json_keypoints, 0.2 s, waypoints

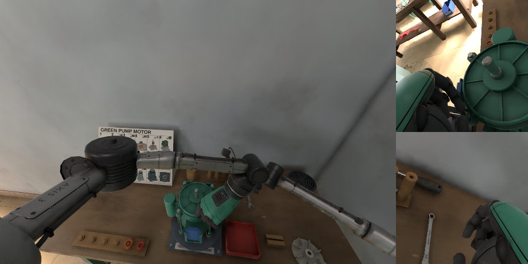R 509 -199 144, 0 0 -100, 94 -34 0, 12, tips 17 28 106, 17 66 108, 6 43 74, -10 40 66, -21 39 60. L 328 -5 214, 1 0 -100, 48 -88 1, 0, tips 17 -35 106, 20 -56 108, 7 -45 63, -10 -43 56, -22 -42 51. Base. Camera 98 10 693, 82 9 -57, 11 -99 0
{"right": {"points": [508.9, -198.6, 264.1, 494.2, -193.2, 144.1, 524.3, -204.2, 144.2], "thumb": [17.1, 27.6, 106.5], "index": [17.3, 66.2, 107.6], "middle": [6.3, 43.2, 74.2], "ring": [-10.1, 40.1, 65.9], "little": [-21.0, 39.4, 59.6]}, "left": {"points": [327.1, -4.4, 333.9, 333.0, -13.4, 214.0, 323.4, 4.1, 213.9], "thumb": [17.3, -35.3, 106.2], "index": [19.6, -55.5, 107.9], "middle": [6.7, -44.8, 63.2], "ring": [-10.0, -42.9, 56.3], "little": [-21.8, -41.7, 50.9]}, "base": [0.0, 0.0, 0.000]}

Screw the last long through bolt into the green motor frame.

{"right": {"points": [509.0, -198.7, 264.1, 494.2, -193.3, 144.0, 524.6, -204.4, 144.1], "thumb": [16.5, 27.9, 106.4], "index": [17.0, 66.3, 108.0], "middle": [6.3, 43.3, 74.4], "little": [-20.7, 39.5, 59.7]}, "left": {"points": [327.2, -4.8, 333.6, 333.6, -14.3, 213.7, 323.4, 4.3, 213.5], "thumb": [17.3, -33.7, 106.2], "index": [19.6, -56.5, 107.9], "middle": [6.7, -44.8, 64.0], "ring": [-10.2, -43.0, 56.4], "little": [-21.5, -41.8, 50.8]}, "base": [-0.1, -0.1, 0.000]}
